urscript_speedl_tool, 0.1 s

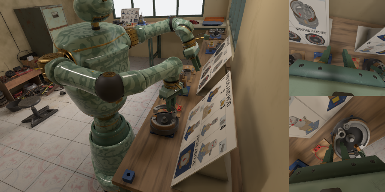R 89 489 635, 0 100 -1, -74 -1 -68, 22. L 260 377 832, 36 92 -17, -44 1 -90, 37. Base. Camera 582, -4 54 84, 100 8 0

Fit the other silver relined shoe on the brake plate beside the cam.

speedl(in_tool([-0.003, 0.000, 0.026, 0.00, 0.00, 0.00]), a=5) # right
rq_move(255) # right
speedl(in_tool([0.000, 0.000, 0.000, 0.00, 0.00, 0.00]), a=5) # left
rq_move(168) # left
set_base([0.000, 0.000, 0.00])
